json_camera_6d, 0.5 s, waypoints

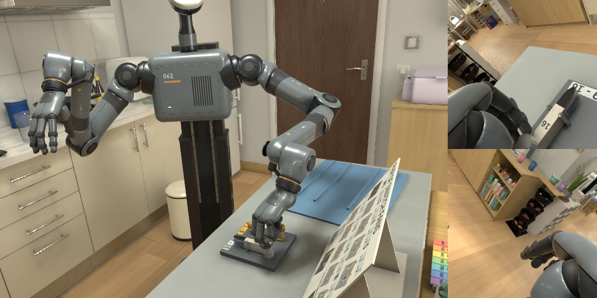R -449 -22 949, 8 94 35, -9 35 -93, 96, tips 17 -13 122, 29 106 123, 6 107 125, -18 107 121. L 114 233 890, 8 94 34, 76 -27 59, 15, tips 16 -31 123, 25 -64 124, 6 -62 124, -14 -42 56. Base. Camera 596, -7 -94 -34
{"right": {"position": [-0.449, -0.022, 0.949], "rotation": [0.993, -0.044, -0.109, -0.086, 0.352, -0.932], "gripper": 0.096, "thumb": [0.017, -0.013, 0.122], "index": [0.029, 0.106, 0.123], "middle": [0.006, 0.107, 0.125], "ring": [-0.018, 0.107, 0.121]}, "left": {"position": [0.114, 0.233, 0.890], "rotation": [-0.643, -0.211, 0.736, 0.762, -0.272, 0.588], "gripper": 0.015, "thumb": [0.016, -0.031, 0.123], "index": [0.025, -0.064, 0.124], "middle": [0.006, -0.062, 0.124], "ring": [-0.014, -0.042, 0.056]}, "base": [0.000, 0.000, 0.000]}

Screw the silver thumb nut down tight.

{"right": {"position": [-0.449, -0.022, 0.949], "rotation": [0.993, -0.044, -0.109, -0.086, 0.352, -0.932], "gripper": 0.096, "thumb": [0.017, -0.013, 0.122], "index": [0.029, 0.106, 0.124], "middle": [0.006, 0.107, 0.125], "ring": [-0.018, 0.107, 0.121]}, "left": {"position": [0.114, 0.232, 0.892], "rotation": [-0.594, -0.232, 0.770, 0.801, -0.258, 0.540], "gripper": 0.000, "thumb": [0.018, -0.051, 0.116], "index": [0.024, -0.054, 0.121], "middle": [0.006, -0.052, 0.120], "ring": [-0.013, -0.042, 0.057]}, "base": [0.000, 0.000, 0.000]}
